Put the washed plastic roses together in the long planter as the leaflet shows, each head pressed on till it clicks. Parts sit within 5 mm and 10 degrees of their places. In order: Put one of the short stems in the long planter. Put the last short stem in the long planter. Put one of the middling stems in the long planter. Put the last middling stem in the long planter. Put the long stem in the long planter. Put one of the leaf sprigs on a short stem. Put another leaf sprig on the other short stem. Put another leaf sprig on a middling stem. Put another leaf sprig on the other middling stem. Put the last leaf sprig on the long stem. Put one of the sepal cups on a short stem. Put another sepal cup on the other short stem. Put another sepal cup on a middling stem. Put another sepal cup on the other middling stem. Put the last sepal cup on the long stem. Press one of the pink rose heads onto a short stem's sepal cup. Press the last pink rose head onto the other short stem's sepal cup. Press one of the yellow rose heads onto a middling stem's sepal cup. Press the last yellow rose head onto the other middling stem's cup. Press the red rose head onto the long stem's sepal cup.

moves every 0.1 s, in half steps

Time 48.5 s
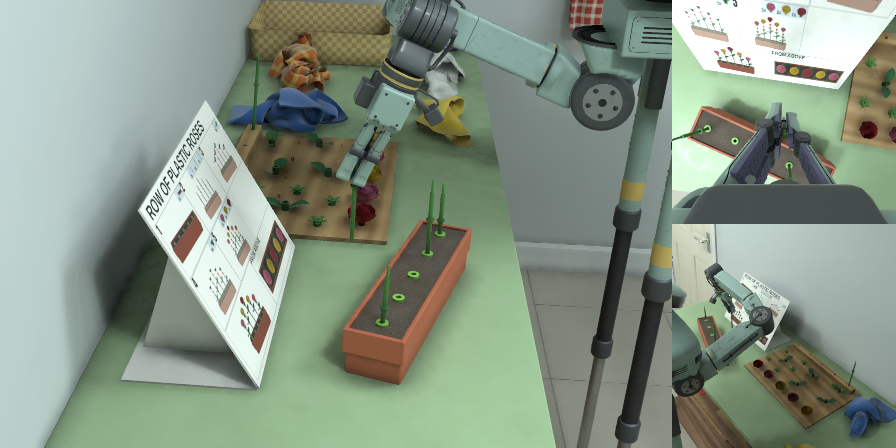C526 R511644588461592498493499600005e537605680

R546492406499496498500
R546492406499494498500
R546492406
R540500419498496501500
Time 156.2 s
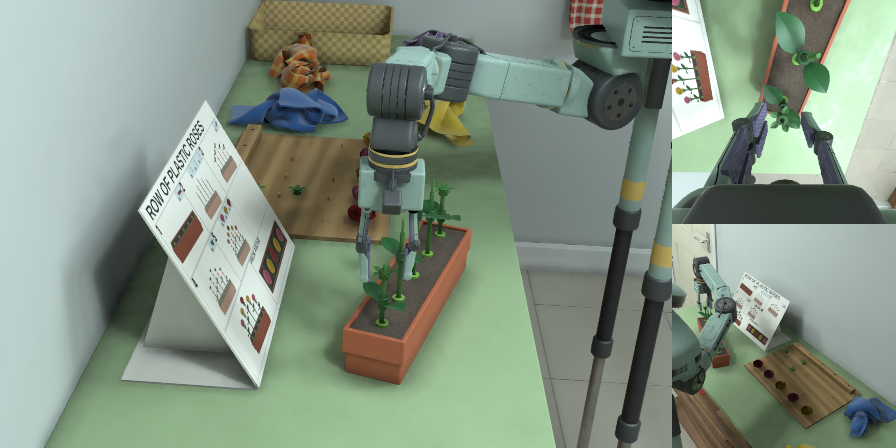C526 R520658544500600500600500495044e545616629

R497450508500498500504
R484450535500488500500
R465464566500480500500
R454478588500474500500
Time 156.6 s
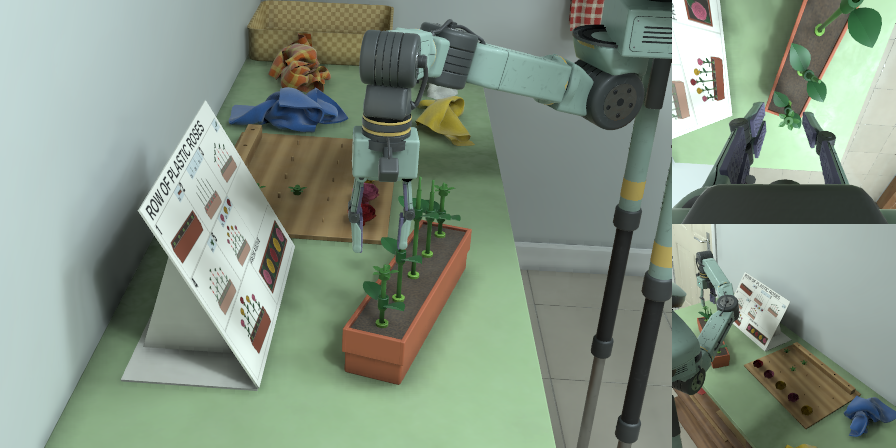C526 R517649551500600500600501503048e543611635

R455486592502472499500
R454488594502470499500
R452488593499470498500
R452488593500472500500e481506575
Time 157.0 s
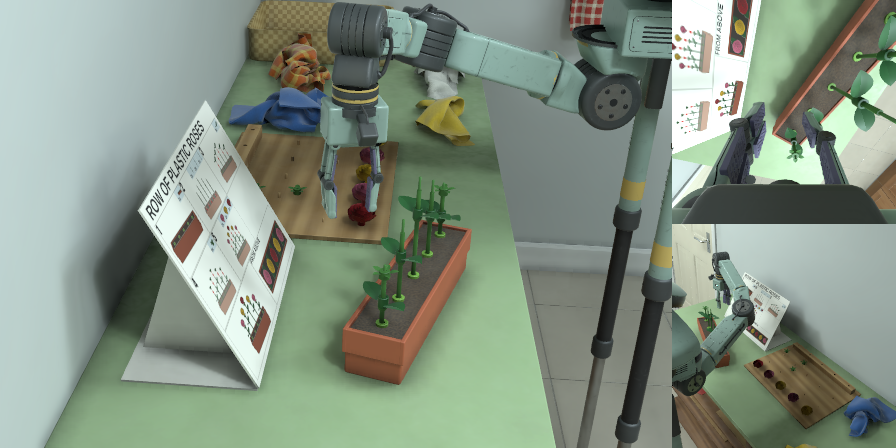C526 R507646572500600499597500525048e537610653

R454488592502472499500
R452490595502470499500
R452490593502470499500
R454488592502472499500e505478565
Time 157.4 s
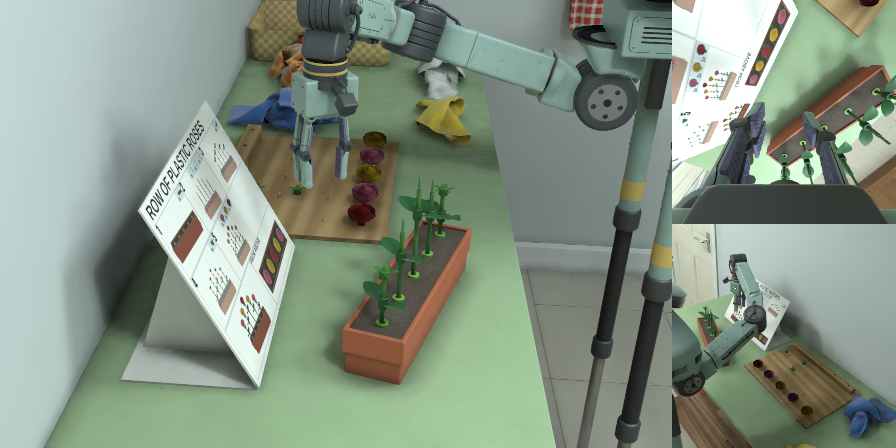C526 R497643592500600500589500546048e535611669

R452488595502472499500e508478566
R454488592500472500500
R452490593500472500500
R452488593500472500500
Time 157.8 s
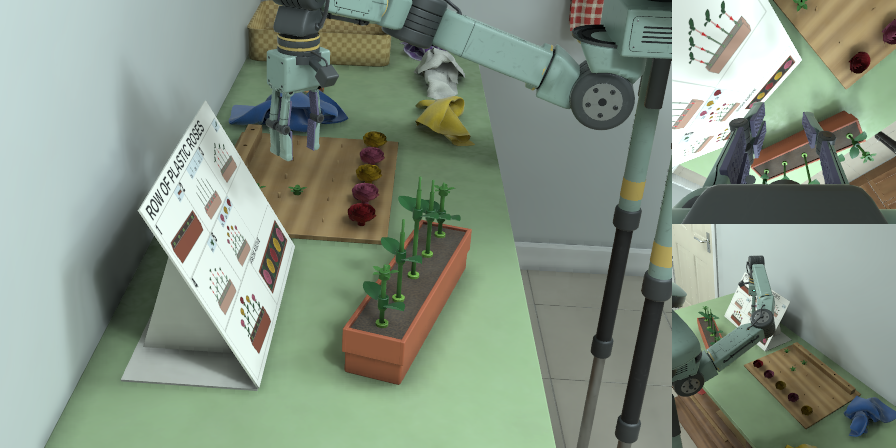C526 R486641613500600499577500564048e536609682

R452488595502470499500
R454488594502470499500
R452490595501470502500
R452496593501472502500
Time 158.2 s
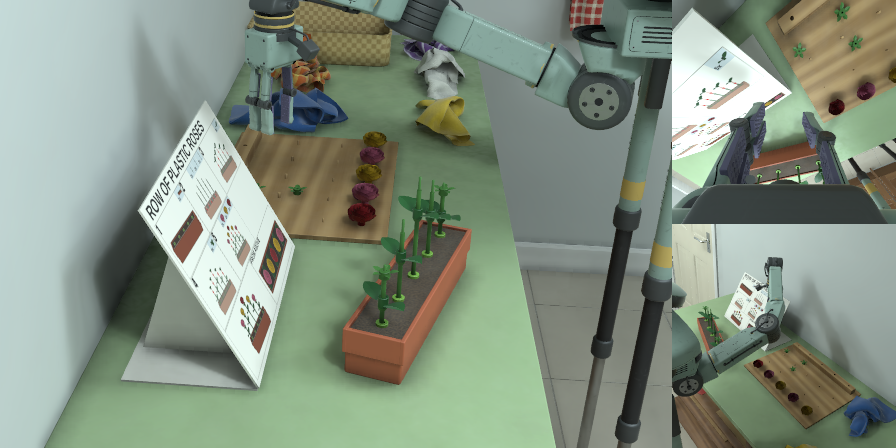C526 R476638633500600500561500579048e538608691

R454508592500472500500
R459538579502474499500
R467564563503480501500e504524535
R480586541501488502500e503528540
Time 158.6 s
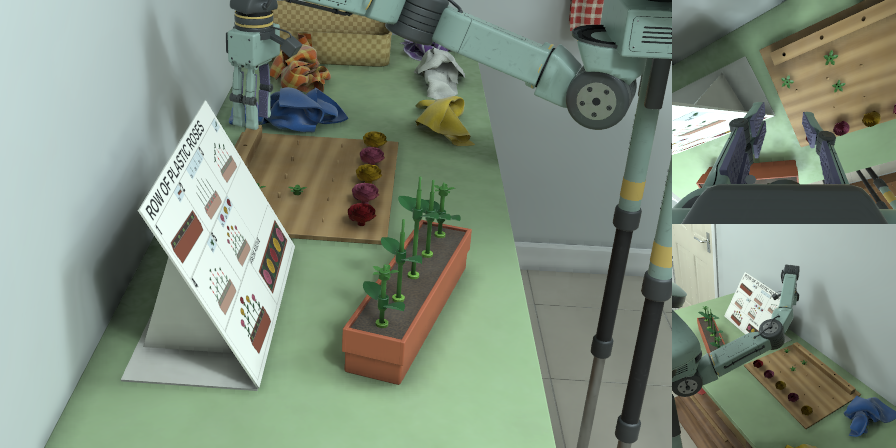C526 R467646651500600500545500589048e539612698

R490598519500494500500e504534535
R496604506e498546527
R498604501e499550524
R500590500
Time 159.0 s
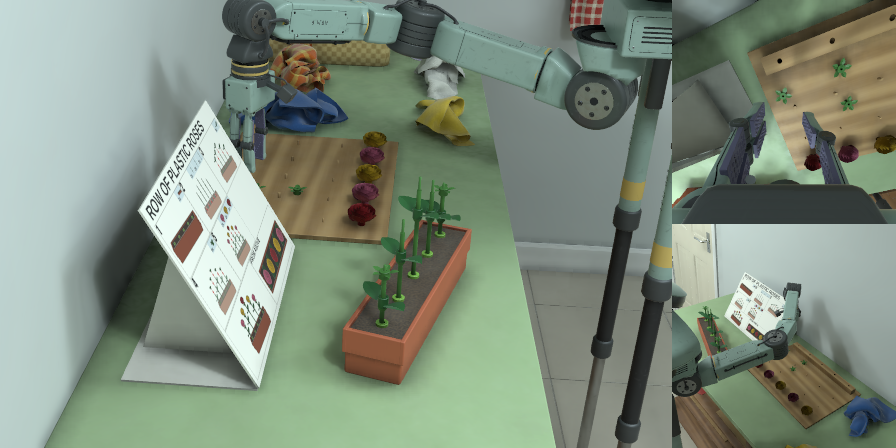C526 R466665653501600500542500591048e539621705

R502574499
R502550499
R500532500
R500516500
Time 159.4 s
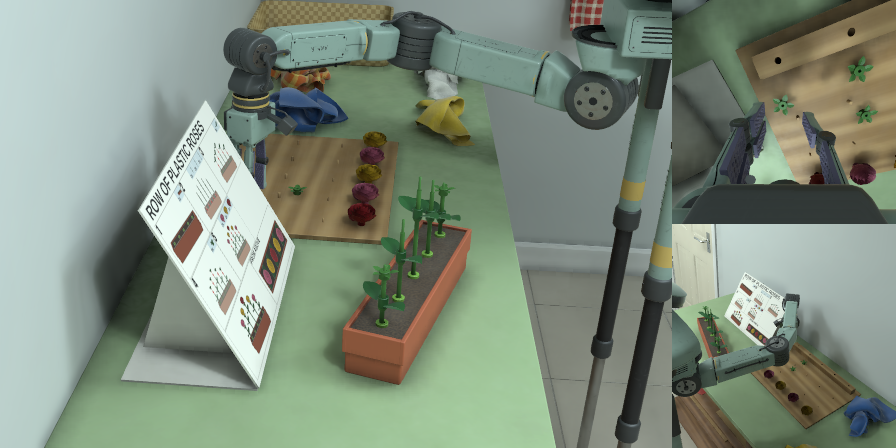C526 R466680653500600500543500591048e538627706

R500504500
hold
hold
hold
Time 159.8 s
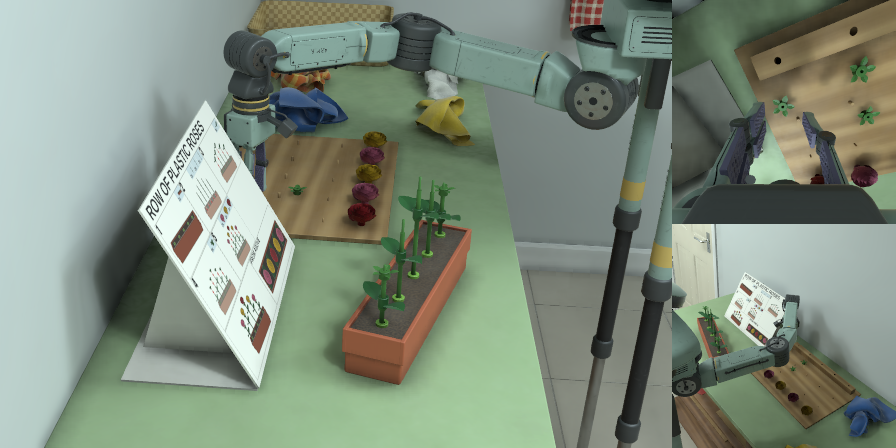C526 R466681653500600500543500591048e538627707

R500516500
R498532501
R498544501
R500544500
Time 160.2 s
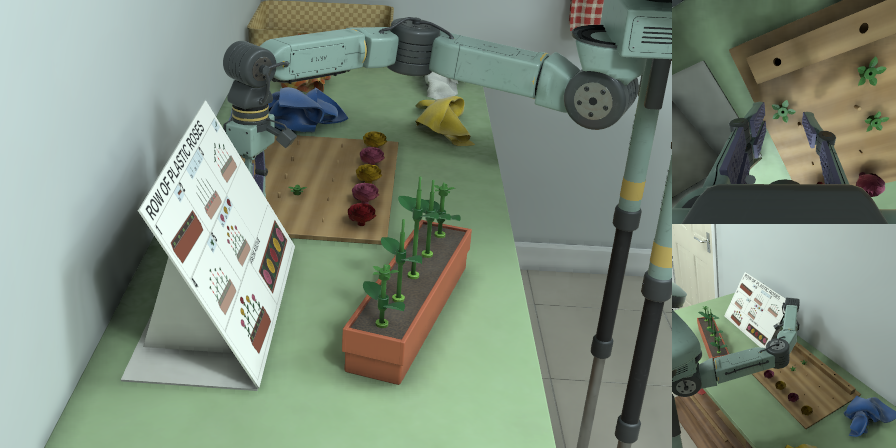C526 R466686653500600500543500590048e538630707

R500534500
R500522500
hold
hold
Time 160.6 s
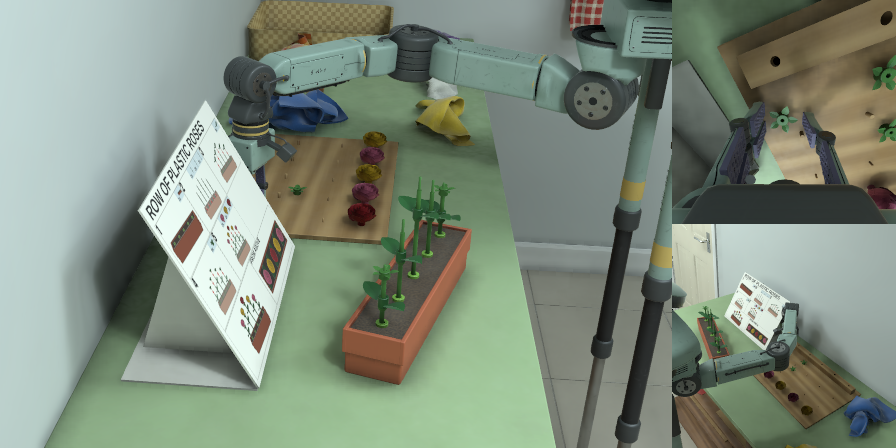C526 R466692654500600500543500591048e538633707

R500500500
R500500500500500500460
R500500500500500500460
R500500500500500500460
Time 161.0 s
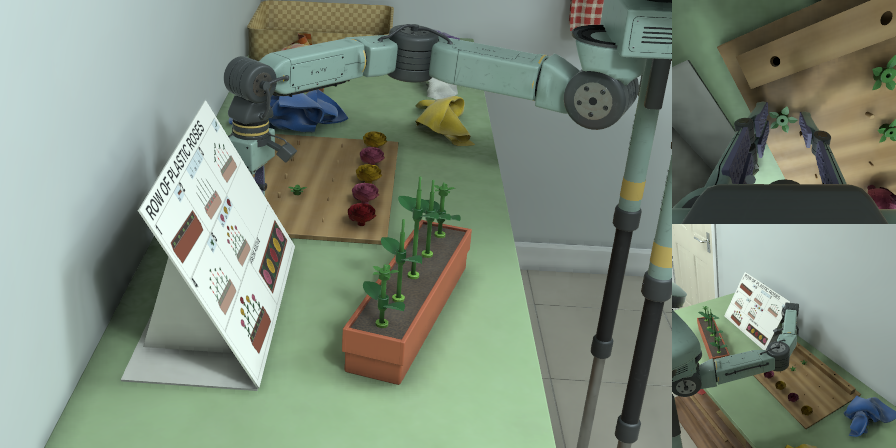C526 R466692654500600500543500591036e538633707

R500500500500500500460
hold
hold
hold
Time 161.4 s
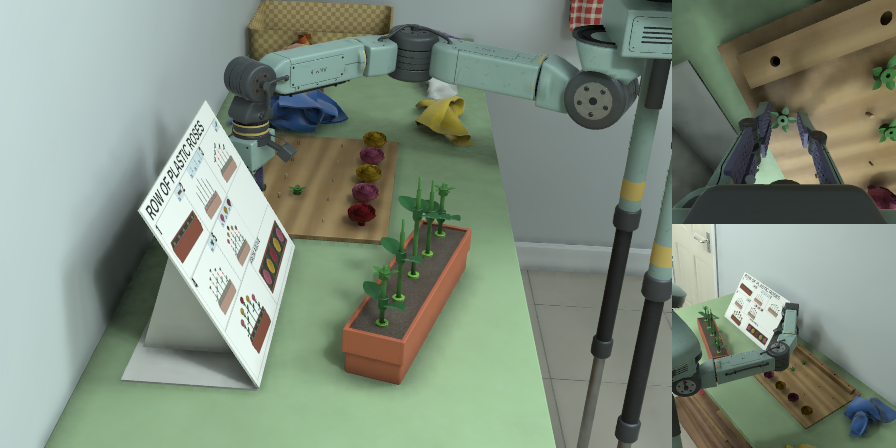C526 R466692654500600500543500591033e538633707

hold
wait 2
R502476499
R507452497
R531438492
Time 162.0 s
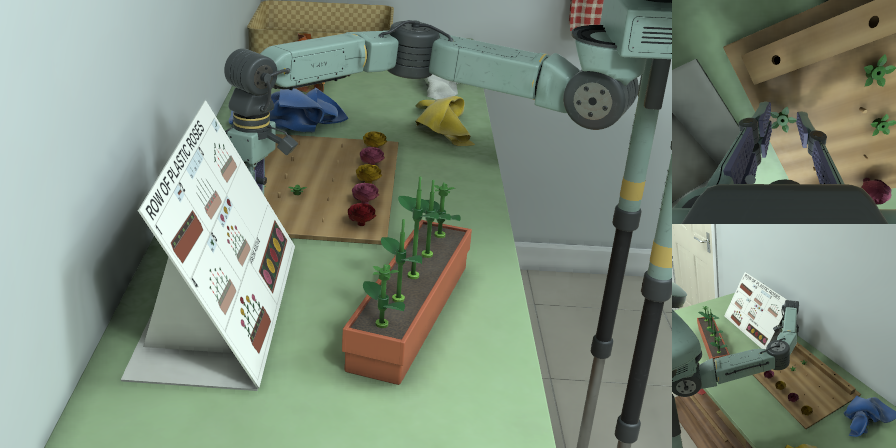C526 R467687653500600500542500591033e539630708

R555440486500498500500
R574446480
R587452475499498498500
R589460474499498498500
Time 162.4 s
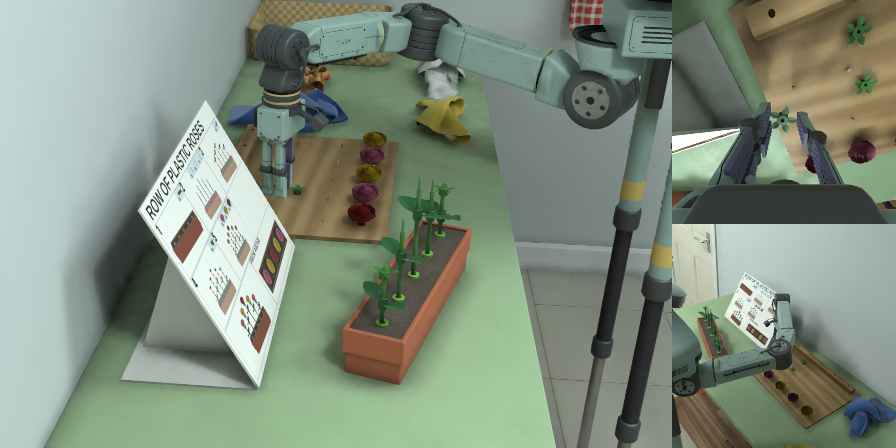C526 R481675649499600500541500591033e543624715

R591458474499498498500
R589458470501498497500
R586456463501498497500
R583456455
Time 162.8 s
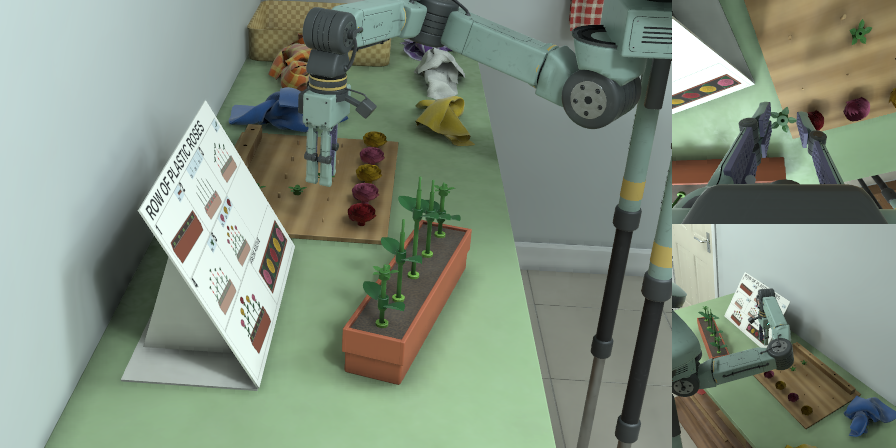C526 R498667643499600500540500592033e547618719

R580456448499498498500
R575458441499496498500
R569458437
R566456430499498498500
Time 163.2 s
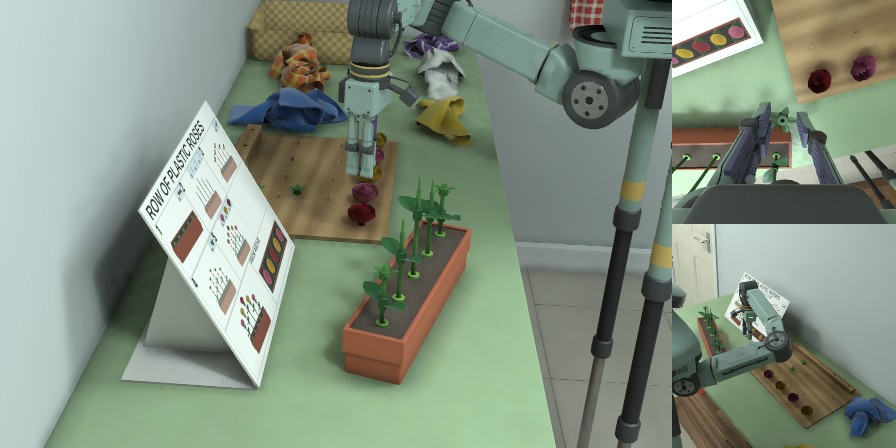C526 R515657632499600500538500592033e546611714

R560456426499498498500
R556458425
R554460426499498498500
R547464435
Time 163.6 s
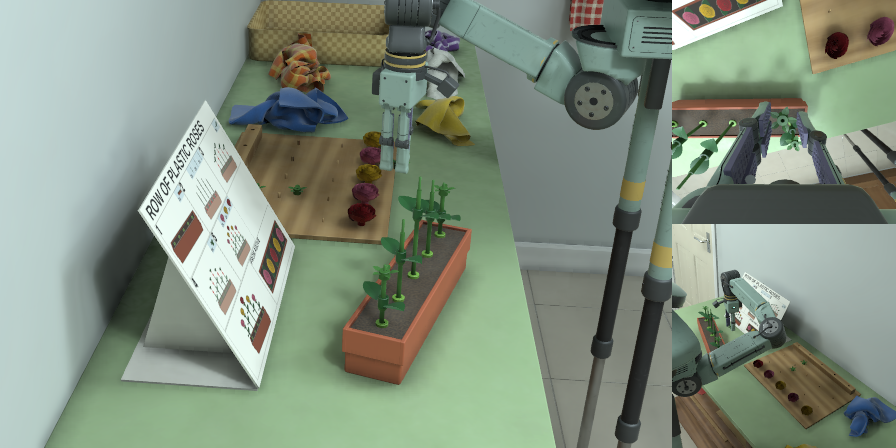C526 R529647614500600500537500593033e543604701

R539470447500498500500
R528480463
R518488475
R508494488
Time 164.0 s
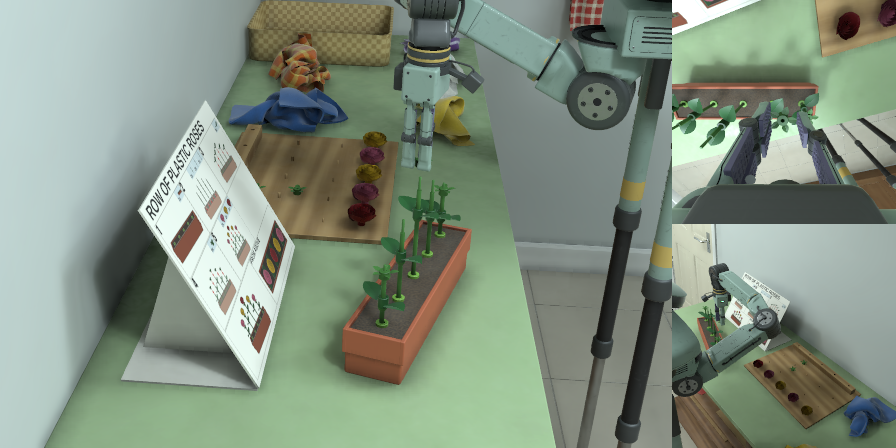C526 R536642605500600501536499593033e542600693

R501498497
hold
hold
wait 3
R506502489
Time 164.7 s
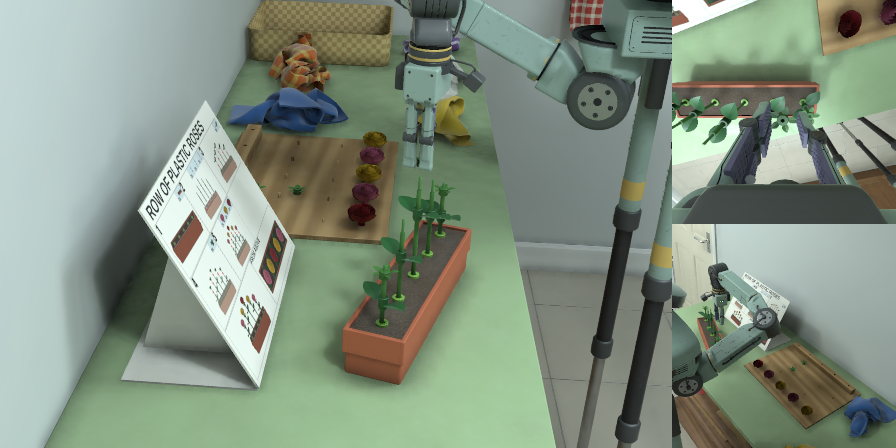C526 R536642605500600500536500593033e542600692

R512502478
R514504471
R514504471
R514504475
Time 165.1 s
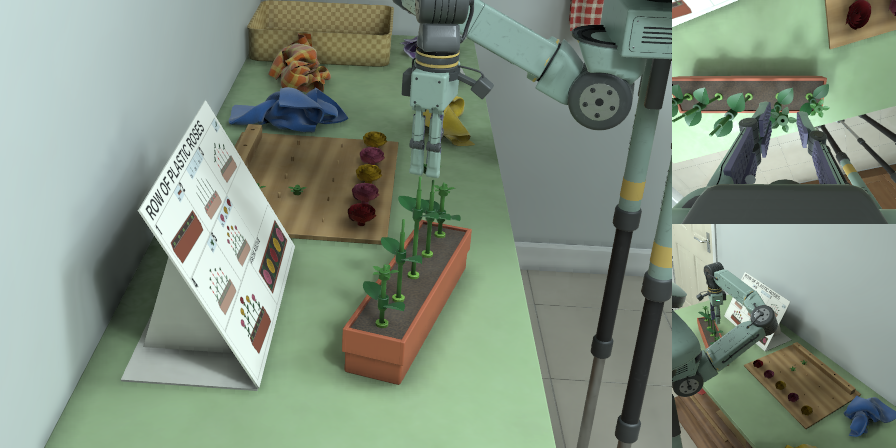C526 R539643599500600501536499593033e541599687

R510502483498498501500
R505502491
R501506497
R500508500
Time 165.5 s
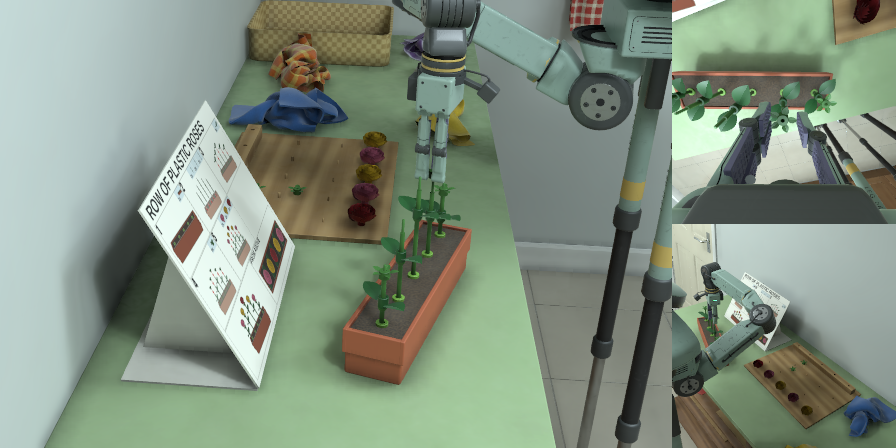C526 R540643597500600500535500594033e541599685

R498508501
R498506501
R500506500
hold
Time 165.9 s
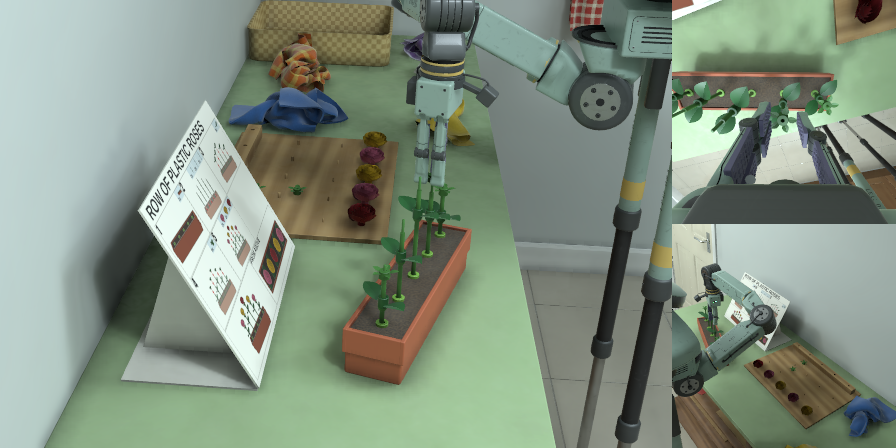C526 R540645597500600500535500594033e540600686

hold
hold
R500510500
R500518500
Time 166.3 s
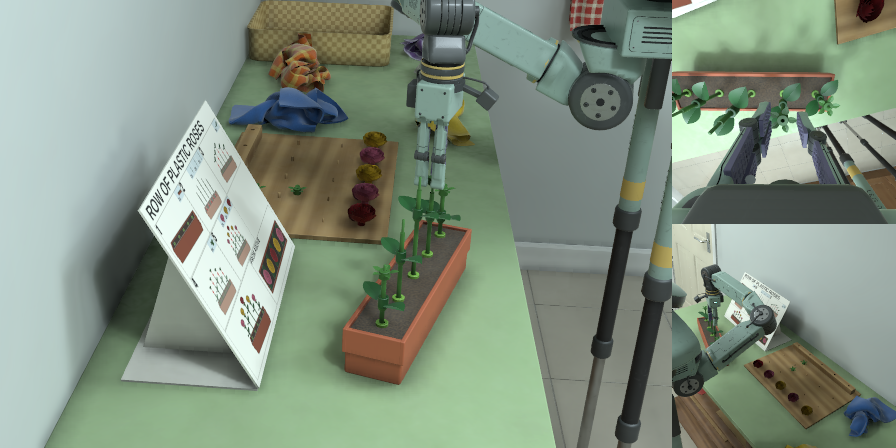C526 R540646597500600500535500594033e540600686

R500518500
R500514500
R500508500
R500504500500502500511
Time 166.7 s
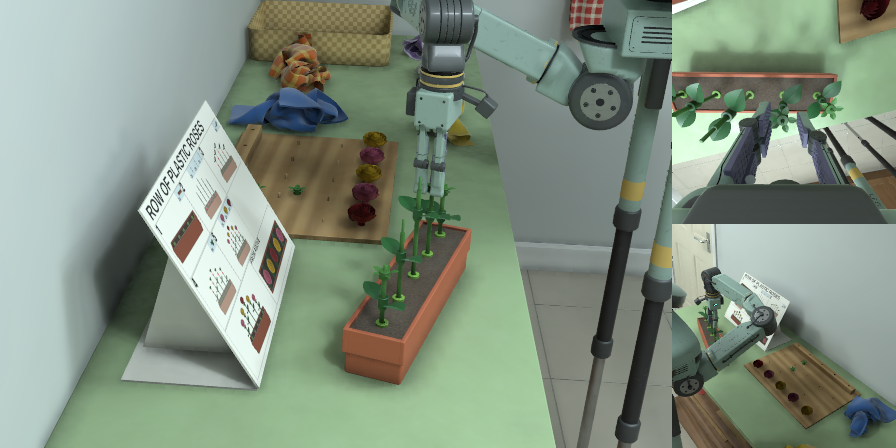C526 R540649597500600500535500594033e540602686

R500502500
hold
hold
hold
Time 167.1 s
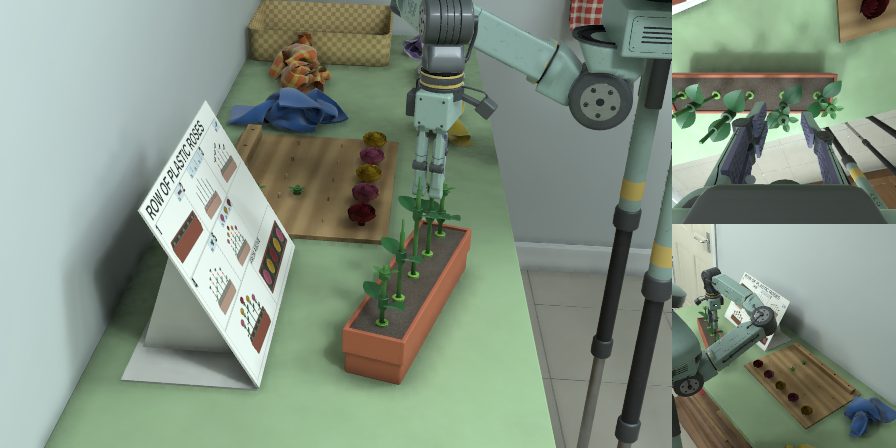C526 R540649597500600500536500593044e540602686

hold
hold
R500474500
R496452506500498500504
R484454528500496500500
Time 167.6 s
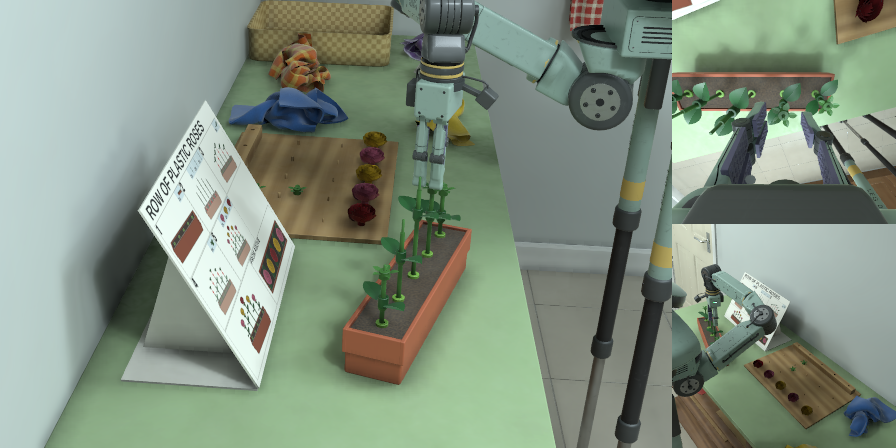C526 R540646597500600500536500593044e541600686

R466476555500494500500
R452506574500492500500
R450532579502490499500
R448542584502490499500
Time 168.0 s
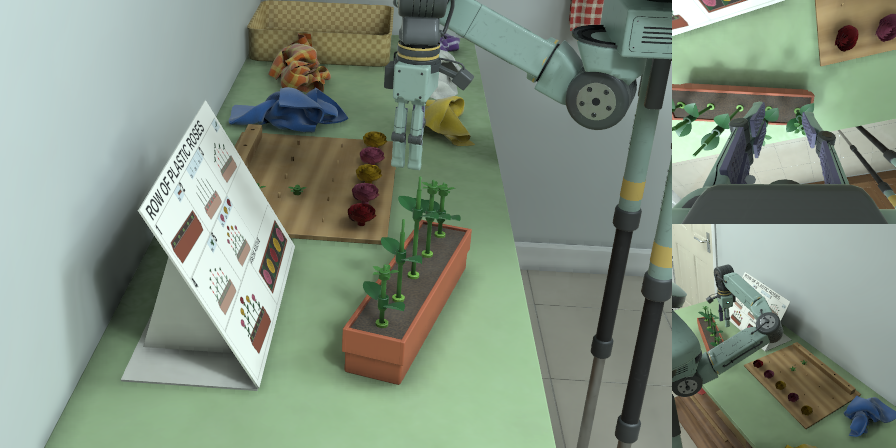C526 R531644612500600500530500595048e542604699

R449540581500490500500
R449540581500490500500
R447542582502490499500
R448542580502490499500e526518558
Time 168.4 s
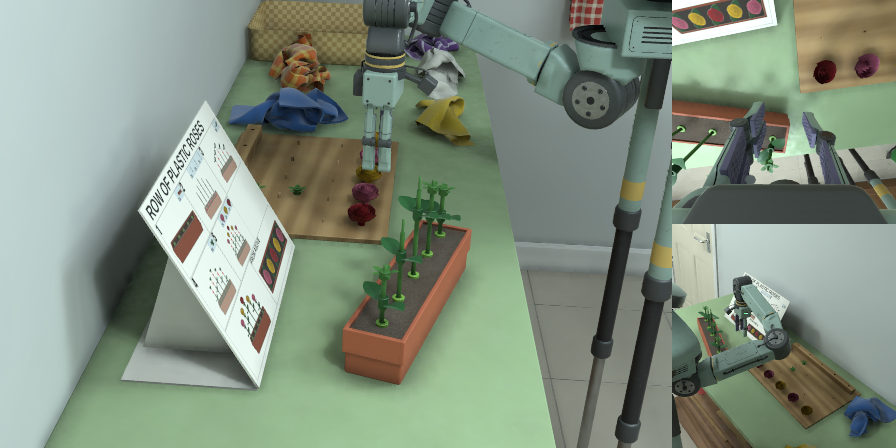C526 R520653629500600500523500597048e545613714

R447542582501490502500e535504559
R448540584501490502500e530514552
R446540585500490500500e527526550
R447542582500490500500e521532541
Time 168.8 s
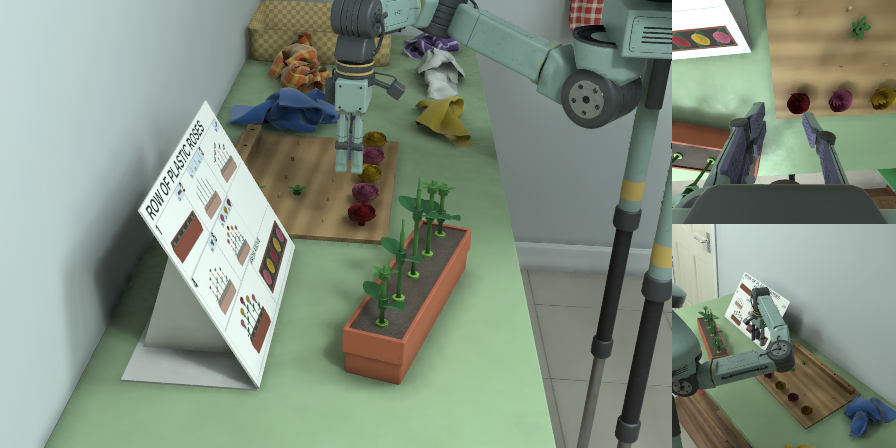C526 R508662647500600500515500599048e552616725

R447540582501490502500
R448542584501490502500
R449540581501490502500
R447540582500490500500
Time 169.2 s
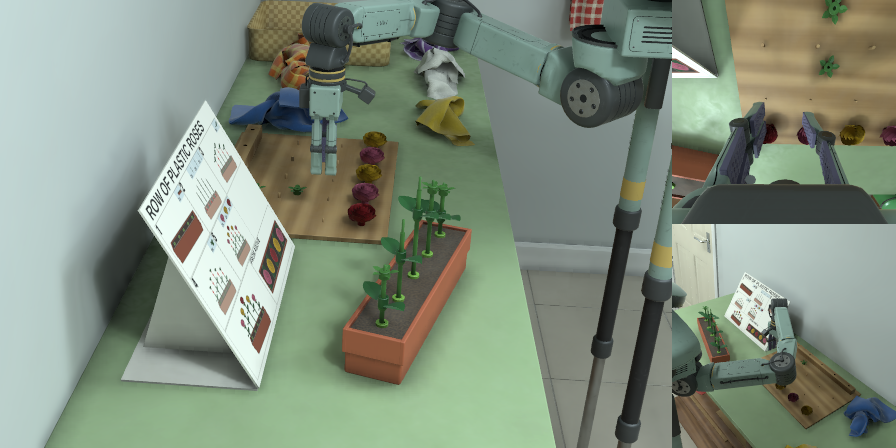C526 R497671666500600500507500600048e556623733

R451538576500490500500
R455536570503492501500
R462530561503494501500
R475520540501496502500
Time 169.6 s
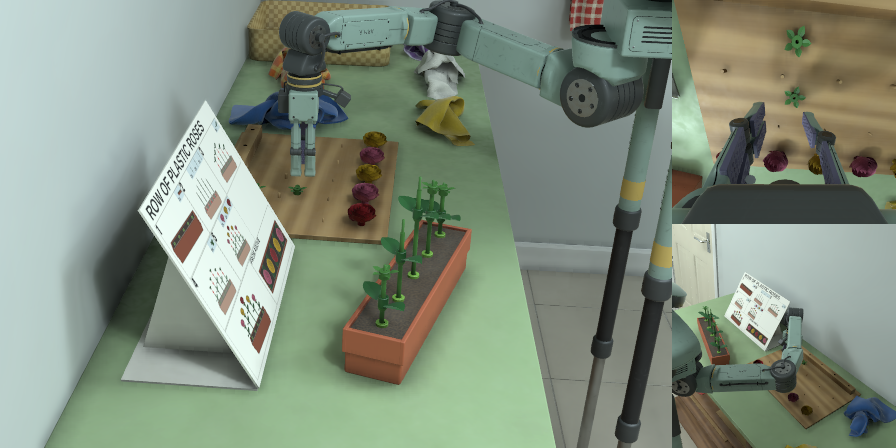C526 R487679681501600500501500600048e558628736

R484512524501496502500
R491504510
hold
R500500500
hold
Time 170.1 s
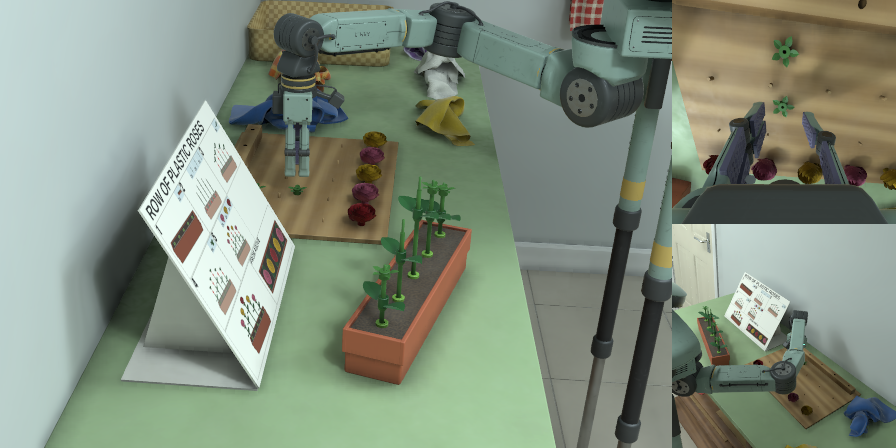C526 R485681685500600500499500600048e559629736

hold
R500516500500504500500
R500532500500506500500
R502542499
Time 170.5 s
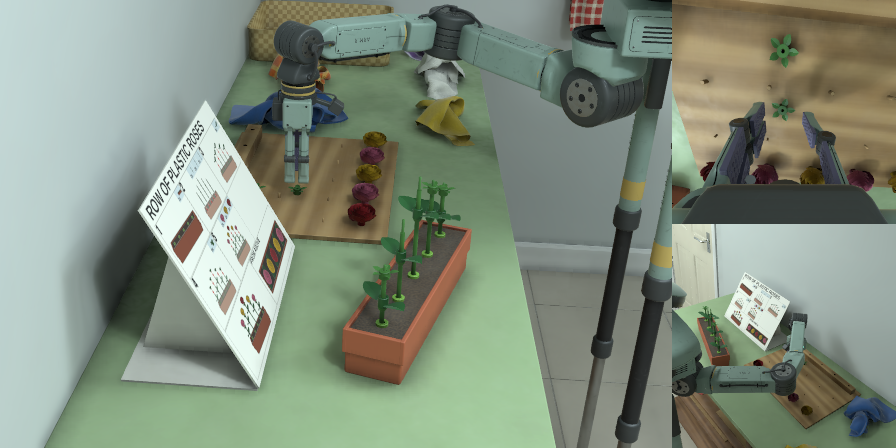C526 R485685685500600500502500600048e559631737

R502544499
R499534498
R500524500
R500510500
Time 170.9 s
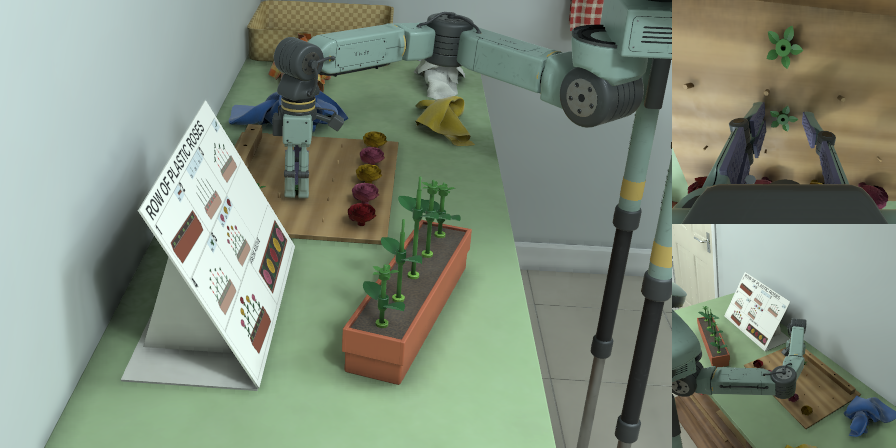C526 R485692684500600500502500600048e559634737

hold
hold
R500500500500502500460
R500500500500502500460
R500500500500500500460
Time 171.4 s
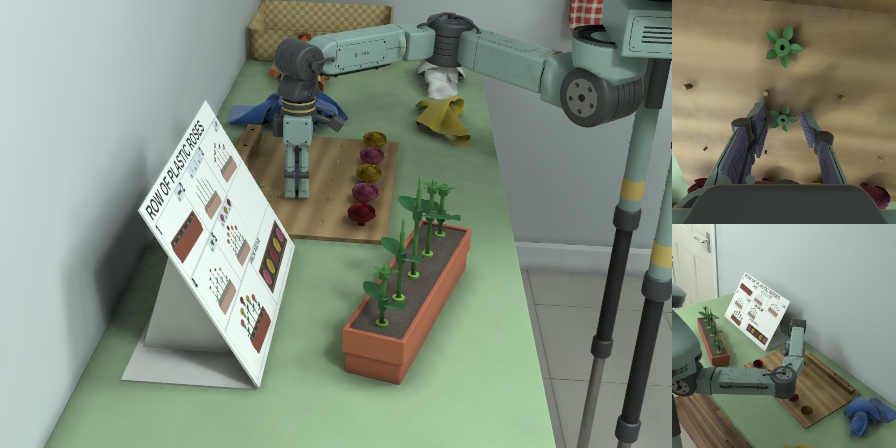C526 R485692684500600500503500600041e559634737

R500500500500500500460
R500500500500500500464
hold
hold
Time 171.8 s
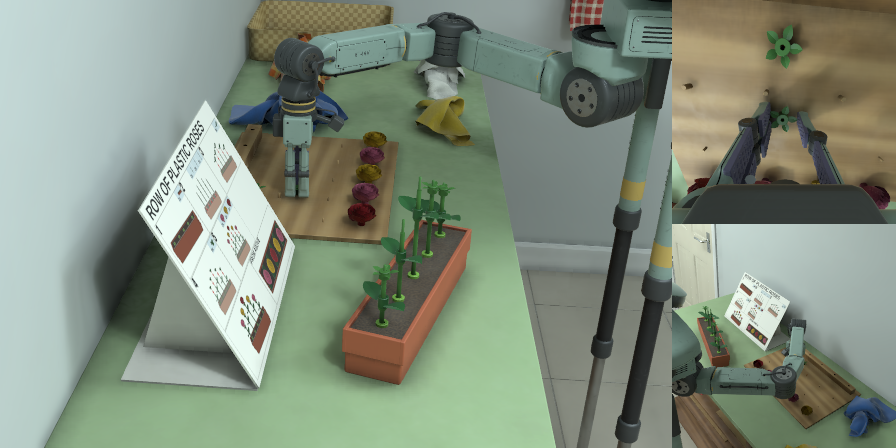C526 R485692684500600500502500600033e559634737

hold
hold
hold
R498474496
R500448489
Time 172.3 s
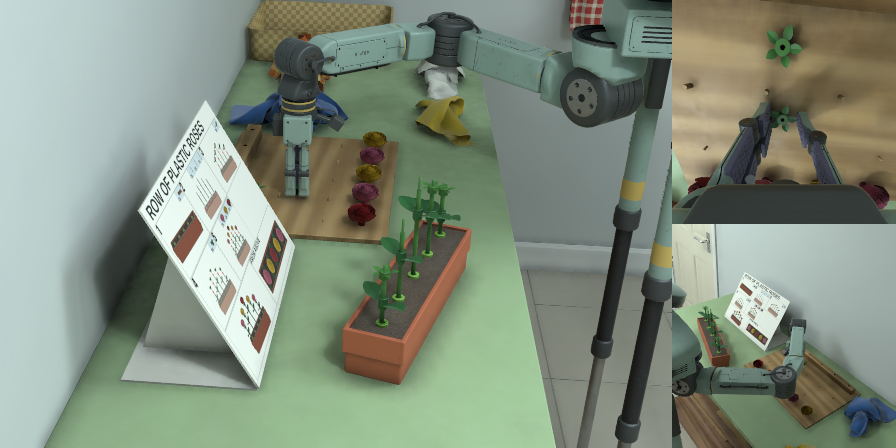C526 R485690684500600500502500600033e559633737

R504438462500502500500
R506444430500506500500
R506456409500508500500
R508462399500508500500
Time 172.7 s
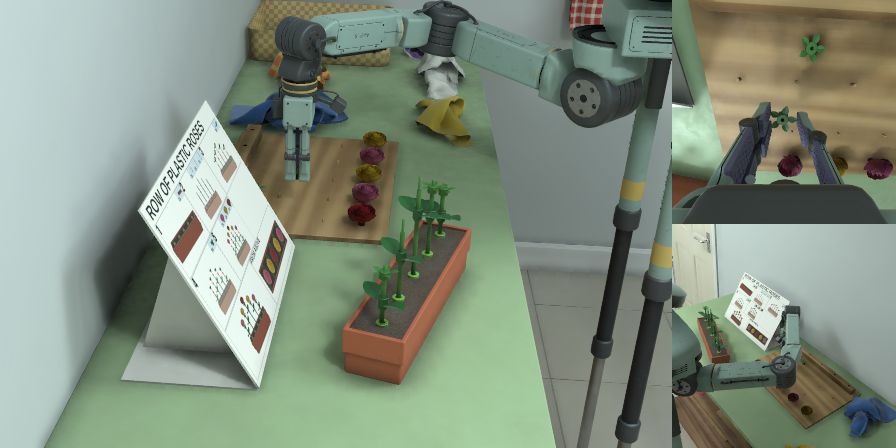C526 R486678671500600500506500600033e553627731

R509466395500508500500
R508466393499508498500
R509466395500508500500
R513466400498508501500
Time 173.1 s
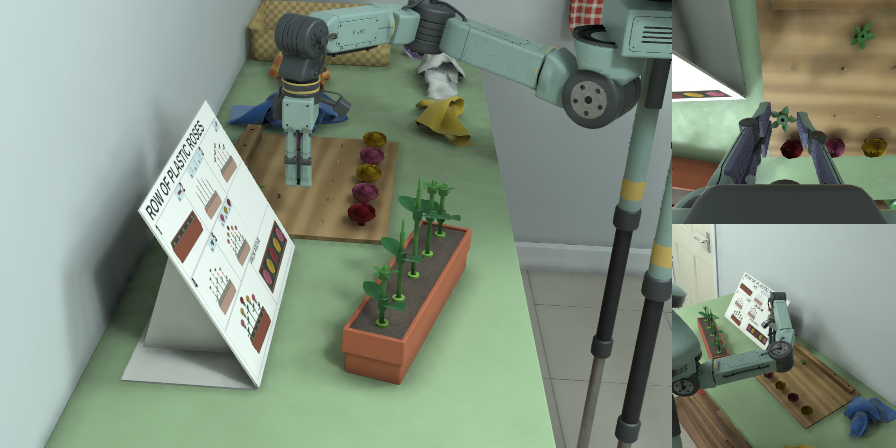C526 R488671648500600501512499599033e545622717

R518466397498508501500
R523466398500508500500
R526466401500508500500
R530466404498508501500
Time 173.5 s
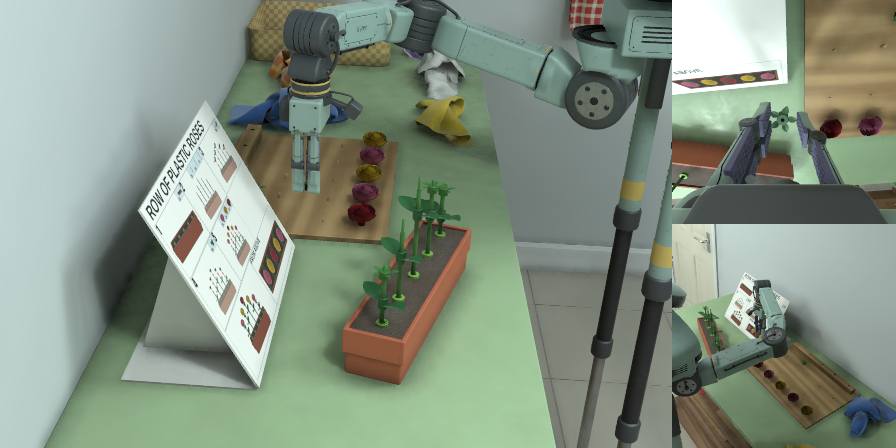C526 R492664628500600501518499598033e539616702

R537466405498508501500
R539466406500508500500
R546466406500508500500
R550466406500508500500
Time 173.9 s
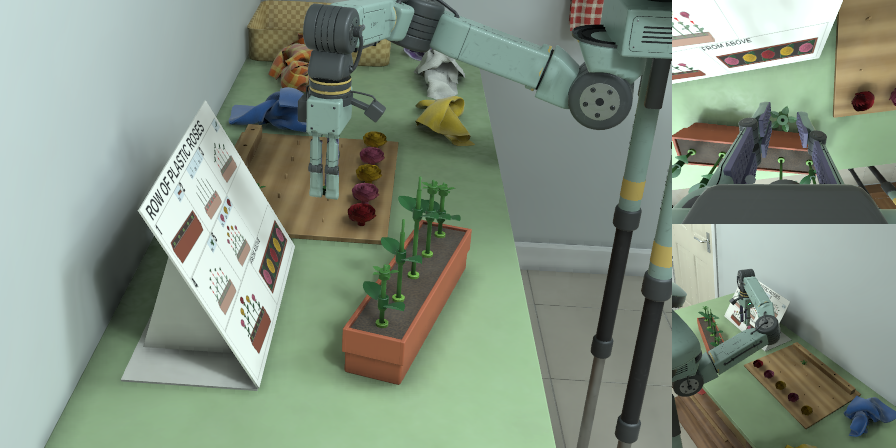C526 R501655605500600501525499597033e536611686

R552466410498508501500
R556466410498508501500
R554468415500508500500
R555466413499508498500
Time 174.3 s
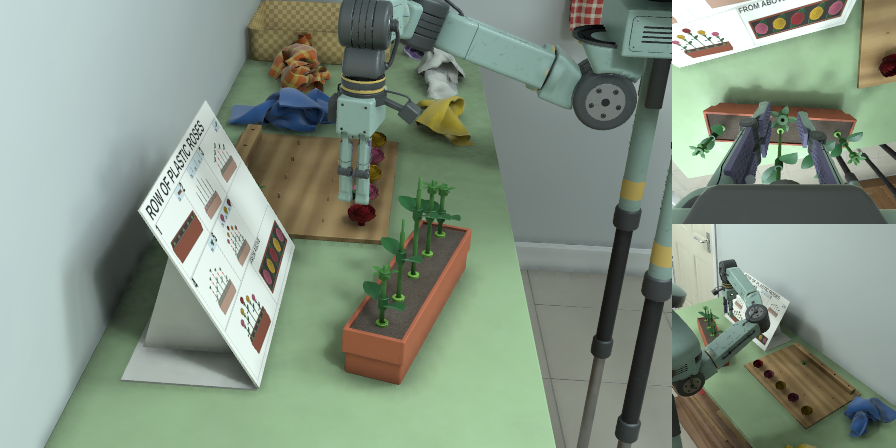C526 R513648586500600501531500595033e536607670

R548470422499508498500
R540476438498506501500
R529484456498504501500
R518490471
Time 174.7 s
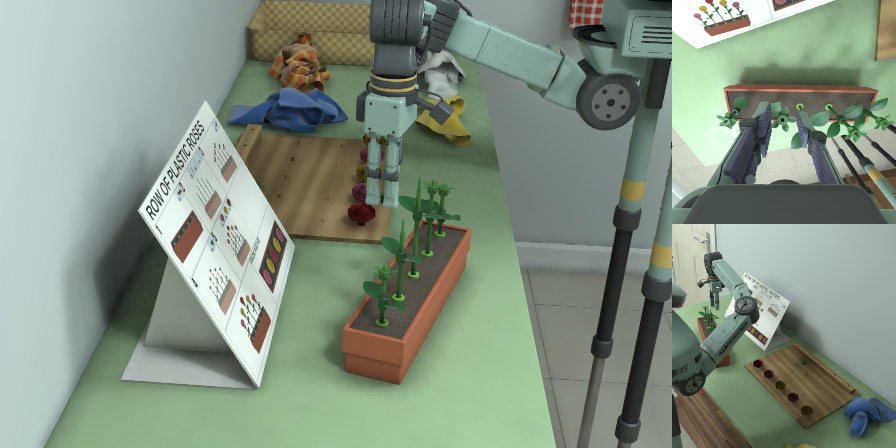C526 R522643571500600500535500594033e539603657

R507496486500502500500
hold
hold
hold
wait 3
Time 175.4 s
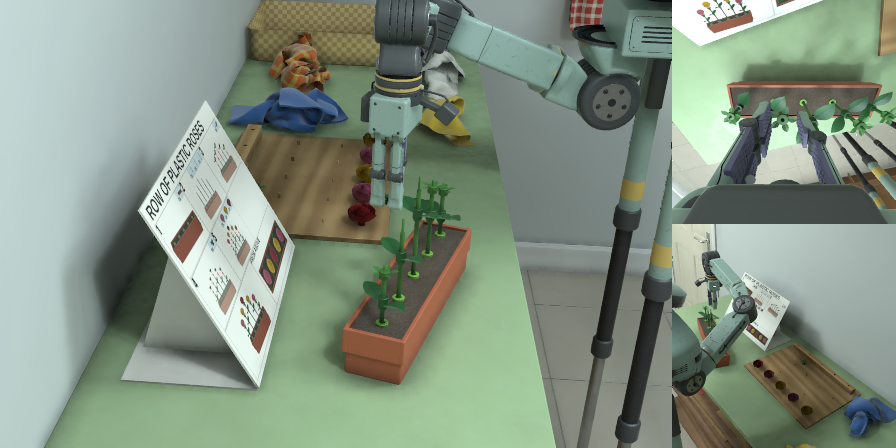C526 R523642570500600500536500593033e539603655

R506500489
R512502478
R516504470
R516504470
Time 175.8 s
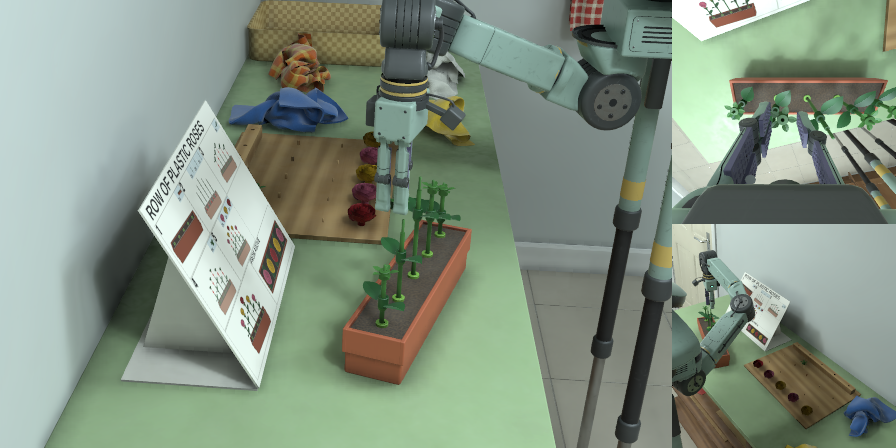C526 R524642566500600500536500593033e540603652

R514504475
R510504483
R503504492
R501506497
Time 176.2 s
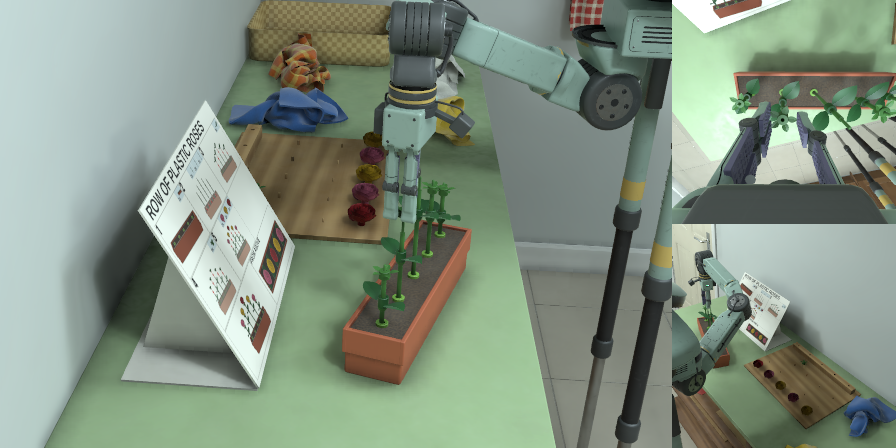C526 R527643562500600500536500593033e541604648

R500506500
R500506500
R500506500
R500508500
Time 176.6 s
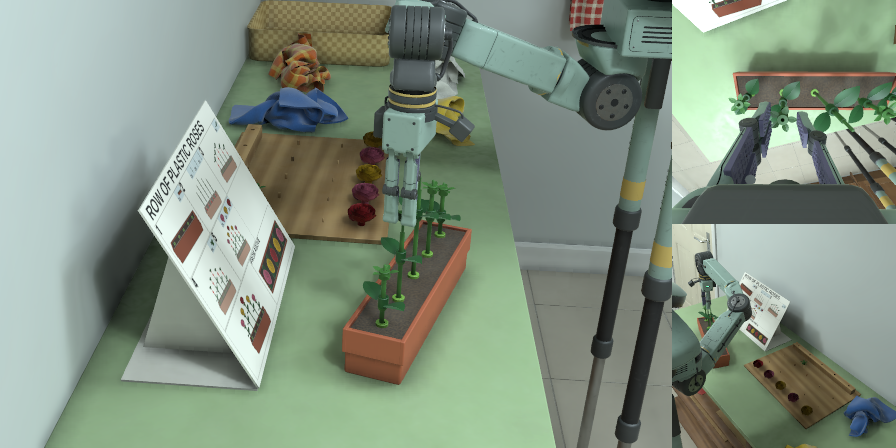C526 R527645562500600500536500593033e541604648

hold
hold
hold
R500508500
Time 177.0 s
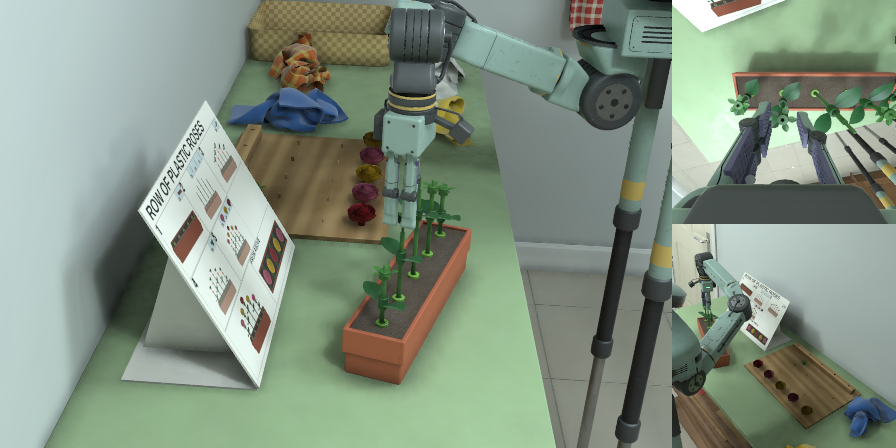C526 R527645562500600500536500593033e540605648

R500518500
R500518500
R500514500
R500508500
